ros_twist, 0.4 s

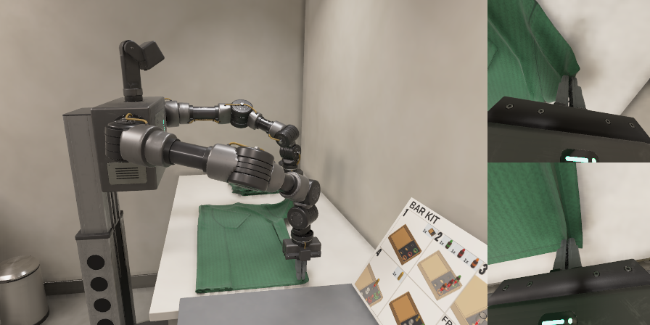R 577 -306 824, 0 0 -100, 100 2 0, 2. L 654 197 893, 0 0 -100, 100 1 0, 4. Base. Camera 314 -1234 1470, 9 96 -27, 100 -10 -2

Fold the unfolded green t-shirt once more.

right_twist: {linear: {x: 0.009, y: -0.001, z: -0.005}, angular: {x: 0.00, y: 0.00, z: 0.00}}
right_gripper: {position: 0.047}
left_twist: {linear: {x: 0.009, y: 0.001, z: -0.015}, angular: {x: 0.00, y: 0.00, z: 0.00}}
left_gripper: {position: 0.006}
cmd_vel: {linear: {x: 0.000, y: 0.000}, angular: {z: 0.000}}
